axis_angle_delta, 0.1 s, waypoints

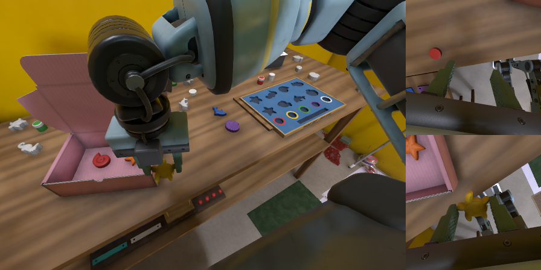R 406 -29 121, 1 0 -100, -30 -95 0, 50. L 399 303 147, 1 0 -100, -32 -95 0, 57. Base. Head -24 48. Camera 217 -31 405, 61 -27 -74, -41 -91 0

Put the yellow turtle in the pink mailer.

right position: 0.0 0.0 0.0; rotation: -0.88 -0.43 -0.22 0.4; gripper: 4.4
left position: 0.1 -0.1 0.0; rotation: 0.00 0.23 0.97 0.8
base: -0.2 0.9 -0.1
head: 0.4 0.1
